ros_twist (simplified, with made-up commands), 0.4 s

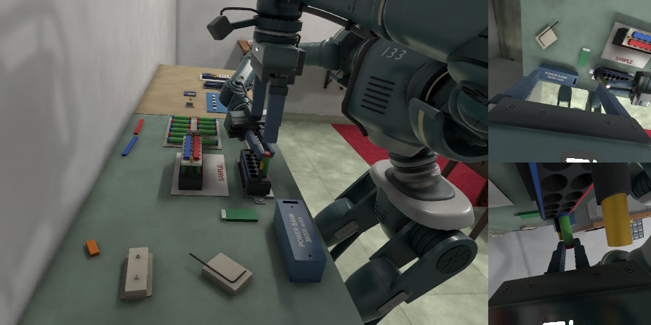R 326 6 101, -31 87 -37, -94 -33 0, 17. L 378 175 239, 0 0 -100, 0 -100 0, 110. Base. Camera 488 665 417, -16 -87 -46, -99 12 11

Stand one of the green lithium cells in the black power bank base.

right_twist: {linear: {x: 0.000, y: -0.001, z: -0.023}, angular: {x: 0.00, y: 0.00, z: 0.00}}
right_gripper: {position: 0.011}
left_twist: {linear: {x: 0.000, y: 0.000, z: 0.000}, angular: {x: 0.00, y: 0.00, z: 0.00}}
left_gripper: {position: 0.110}
cmd_vel: {linear: {x: 0.000, y: 0.000}, angular: {z: 0.000}}
